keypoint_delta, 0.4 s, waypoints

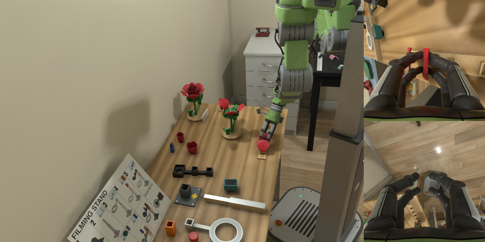R 674 832 1732, 0 100 0, 83 0 -56, 18, tips 18 -17 147, 18 17 147, -18 17 147, -18 -17 147. L 277 1044 1277, -45 77 -46, 28 61 74, 0, tips 19 6 146, 18 -8 146, -18 -8 146, -18 6 146. Base. Camera 1094, -8 56 82, 99 14 0

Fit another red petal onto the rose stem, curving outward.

R499500500498500503505500498i500500500m500500500r500500500 L501473506500499499501499499t500477486i500533479m500530481r500469480 B500500500
